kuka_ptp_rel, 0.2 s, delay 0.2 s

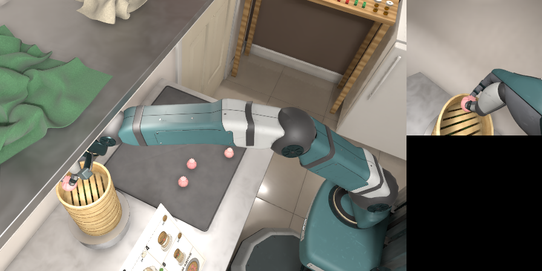R joints -27 46 54 38 23, 728 368 310, -1 26 -97, 99 15 3, 3, tips 15 35 124, 16 60 125, 7 45 62. Torso joints 691. Base. Camera 300 545 1016, 24 -54 -81, -87 -49 7

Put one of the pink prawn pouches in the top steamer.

PTP_REL {A1 -0.07, A2 0.12, A3 1.88, A4 -1.99, A5 0.05}
GRIP(0.0)
